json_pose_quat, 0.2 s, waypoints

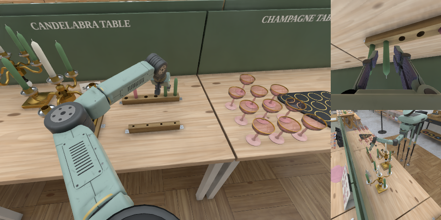R 870 -268 855, 44 -30 -85, 56 83 1, 40. Base. Camera 232 -30 1353, 67 -26 -70, -36 -93 0
{"arm": {"position": [0.870, -0.268, 0.855], "rotation": [0.266, 0.285, 0.917, -0.080], "gripper": 0.040}, "base": [0.000, 0.000, 0.000]}

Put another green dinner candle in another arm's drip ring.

{"arm": {"position": [0.872, -0.269, 0.855]}}
